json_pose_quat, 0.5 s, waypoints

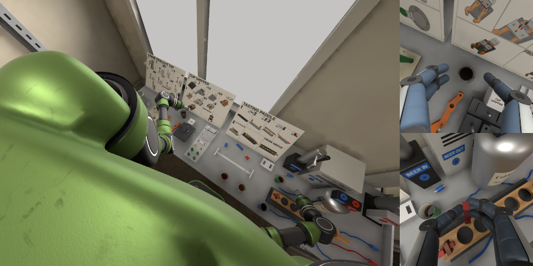R 425 -437 146, 52 -30 -80, -46 -89 4, 7, tips 0 -13 145, 12 12 146, -12 12 146. L 537 524 134, 43 16 -89, 34 -94 0, 64, tips 0 41 146, 12 -40 147, -12 -39 147. Base. Camera 84 37 990, 37 25 -89, 57 -82 0
{"right": {"position": [0.425, -0.437, 0.146], "rotation": [0.093, 0.923, -0.218, 0.304], "gripper": 0.007, "thumb": [0.000, -0.013, 0.145], "index": [0.012, 0.012, 0.146], "middle": [-0.012, 0.012, 0.146]}, "left": {"position": [0.537, 0.524, 0.134], "rotation": [0.042, -0.958, -0.168, -0.230], "gripper": 0.064, "thumb": [0.000, 0.041, 0.146], "index": [0.012, -0.040, 0.147], "middle": [-0.012, -0.039, 0.147]}, "base": [0.000, 0.000, 0.000]}

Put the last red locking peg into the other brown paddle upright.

{"right": {"position": [0.406, -0.542, 0.156], "rotation": [0.162, 0.857, -0.408, 0.271], "gripper": 0.000, "thumb": [0.000, -0.006, 0.143], "index": [0.012, 0.005, 0.144], "middle": [-0.012, 0.006, 0.144]}, "left": {"rotation": [0.042, -0.958, -0.167, -0.231], "middle": [-0.012, -0.040, 0.147]}}
